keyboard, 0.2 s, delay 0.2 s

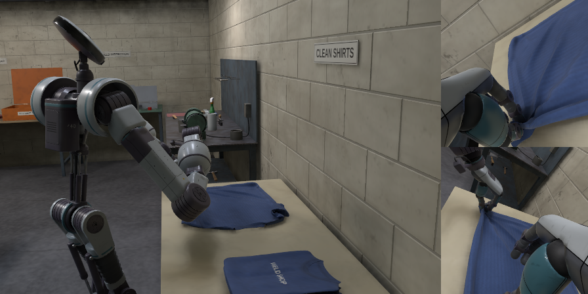R -135 587 2032, -1 100 -1, 25 1 97, 61, tips 21 17 153, 30 98 155, 6 99 154. L -218 741 2353, 7 100 3, -95 7 -31, 0, tips 23 -51 152, 34 -68 155, 5 -63 153. Base. Camera 774, -1 22 98, 100 3 0

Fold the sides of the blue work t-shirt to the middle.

L> a8 f1 w3 q1 B 2 6 -1.3
